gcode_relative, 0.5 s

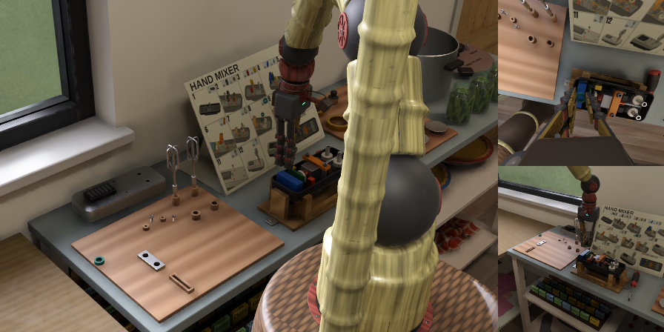R 518 -432 160, 0 1 -100, 19 -98 -1, 20. Base. Camera -300 695 1038, 53 -64 -55, -75 -66 5

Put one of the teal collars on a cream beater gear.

G91 G1 X-3.4 Y-115.5 Z10.3 A0.0 B0.0 C0.0 S12.4
